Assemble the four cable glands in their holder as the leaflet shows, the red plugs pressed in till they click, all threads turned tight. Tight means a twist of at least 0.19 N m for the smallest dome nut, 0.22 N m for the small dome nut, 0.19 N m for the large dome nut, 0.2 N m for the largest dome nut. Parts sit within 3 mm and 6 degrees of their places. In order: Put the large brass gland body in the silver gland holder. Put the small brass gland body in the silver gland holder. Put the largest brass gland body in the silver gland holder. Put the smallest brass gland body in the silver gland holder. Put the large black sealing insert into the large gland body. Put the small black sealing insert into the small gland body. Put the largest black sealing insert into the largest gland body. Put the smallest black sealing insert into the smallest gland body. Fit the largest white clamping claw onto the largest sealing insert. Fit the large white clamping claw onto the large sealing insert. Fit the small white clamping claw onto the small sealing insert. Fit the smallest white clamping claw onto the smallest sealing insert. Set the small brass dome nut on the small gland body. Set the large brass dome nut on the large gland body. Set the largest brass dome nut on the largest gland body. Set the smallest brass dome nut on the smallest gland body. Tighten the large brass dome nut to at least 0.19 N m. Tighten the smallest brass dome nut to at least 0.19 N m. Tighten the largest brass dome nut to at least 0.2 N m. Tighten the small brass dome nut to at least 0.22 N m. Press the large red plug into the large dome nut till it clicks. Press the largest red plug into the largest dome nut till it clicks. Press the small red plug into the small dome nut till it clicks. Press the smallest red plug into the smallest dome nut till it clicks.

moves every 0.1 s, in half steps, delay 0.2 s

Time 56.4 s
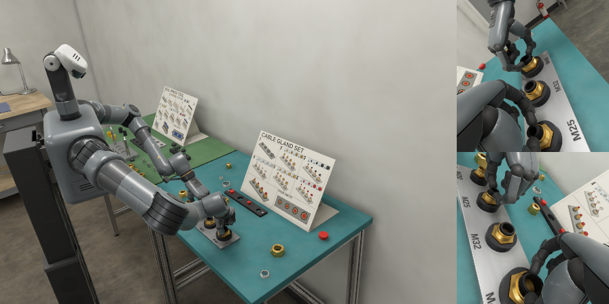C528 R473733534500600499526501597013t517525608i526564609m506544571r487541563e447639436 L446734570499600500424499565006t517471607i525440609m506456571r487460563e371648643

Ri500499500 L500500500500502500500i500501500
R500500500500502500500t500499500i500501500 Lt500501500i500499500
R500498500t500498500i500502500 L499498502t500502500i500498500
R498486506500496500500t500497500i500503500 L501486504500498500500t500503501i500497500e503486505
R496474513500490500500t500497500i500503500 L505474512500496500500t500503500i500497500
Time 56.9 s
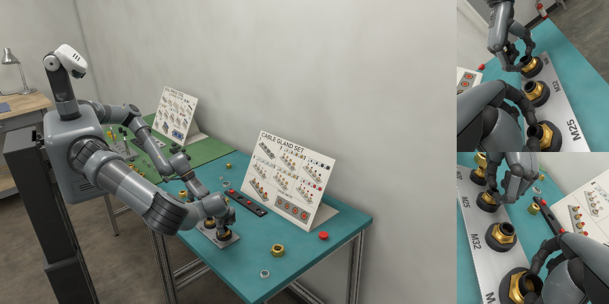C528 R473733534500600499527501596013t517525608i526565609m506544571r487541563e447640436 L446734570499600500424499565006t517471607i525440609m506456571r487460563e371647643

R489472532500486500500t500495500i500506500m500500501r500500501 L514474531500494500500t500508501i501491500m500500501r500500501
R483478553500484500500t500497500m500500503r500500502 L523480550500492500500t500511501i501487500m500500503r500500502
R478484571500484500500i500504500m500500503r500500503 L531488569500490500500t500509500i501488500r500500503
R473492580500482500500m500500503 L536492579500490500500m500500502
